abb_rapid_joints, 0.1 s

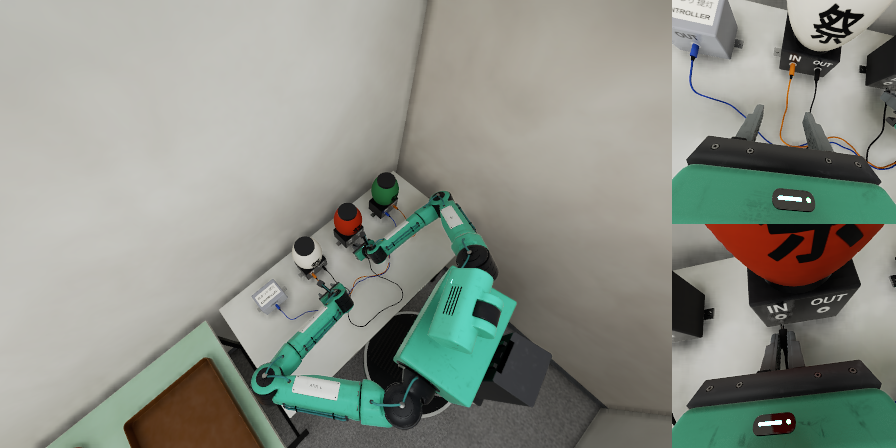R joints 50 48 -88 116 10 -77 -86, 556 -229 808, 66 -15 -74, -21 -98 0, 11. L joints 83 31 -110 123 35 -73 -87, 519 60 907, 55 -13 -82, -22 -98 0, 58. Torso joints 678. Base. Camera 210 264 2202, 32 -34 -88, -81 -59 -7
T_ROB_R: MoveAbsJ [49.6,47.7,-87.6,115.6,9.5,-76.8,-86.2], vmax, fine, tool0;
T_ROB_R: g_MoveTo 10.7;
T_ROB_L: MoveAbsJ [82.5,31.2,-109.5,123.3,35.1,-73.2,-86.5], vmax, fine, tool0;
T_ROB_L: g_MoveTo 58.3;
Set_torso [678.1];
Set_base [0.0,0.0,0.0];

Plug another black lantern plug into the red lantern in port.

T_ROB_R: MoveAbsJ [50.1,47.6,-87.2,114.2,10.2,-75.7,-86.9], vmax, fine, tool0;
T_ROB_R: g_MoveTo 0.4;
Set_base [0.1,-0.1,0.0];
